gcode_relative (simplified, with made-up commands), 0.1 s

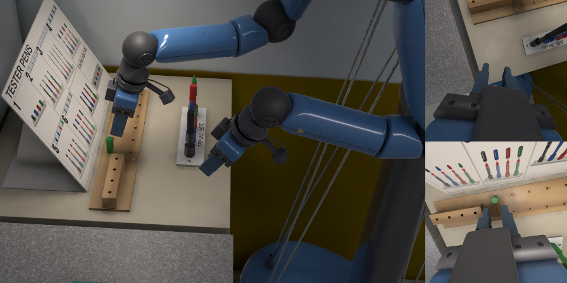R 574 -1 949, 25 0 -97, 0 -100 0, 25. L 354 164 1004, 45 -21 -87, -43 -90 0, 30. Base. Camera 358 1171 1943, 0 -75 -66, -100 -4 5

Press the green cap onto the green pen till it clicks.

T1 G91 G1 X5.9 Y0.2 Z-3.8
